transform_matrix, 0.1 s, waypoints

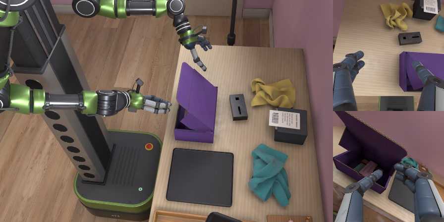R 346 -88 193, 91 17 -37, 34 -81 48, 26, tips 0 -22 146, 12 21 147, -12 21 147. L 473 188 176, 57 -4 -82, -4 -100 3, 107, tips 0 63 145, 12 -62 147, -12 -62 146. Base. Camera 546 -830 1175, -16 58 -80, 99 15 -9
right matrix: 0.214 0.342 0.915 0.346 0.565 -0.807 0.170 -0.088 0.797 0.481 -0.366 0.193; gripper: 0.026; thumb: 0.000 -0.022 0.146; index: 0.012 0.021 0.147; middle: -0.012 0.021 0.147
left matrix: 0.819 -0.040 0.573 0.473 -0.018 -0.999 -0.045 0.188 0.574 0.026 -0.819 0.176; gripper: 0.107; thumb: 0.000 0.063 0.145; index: 0.012 -0.062 0.147; middle: -0.012 -0.062 0.146
base: 0.000 0.000 0.000

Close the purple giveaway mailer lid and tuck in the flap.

right matrix: 0.143 0.336 0.931 0.347 0.769 -0.629 0.109 -0.072 0.623 0.701 -0.349 0.215; thumb: 0.000 -0.023 0.146
left matrix: 0.907 0.083 0.412 0.494 -0.006 -0.978 0.211 0.181 0.420 -0.194 -0.887 0.183; gripper: 0.108; middle: -0.012 -0.062 0.147
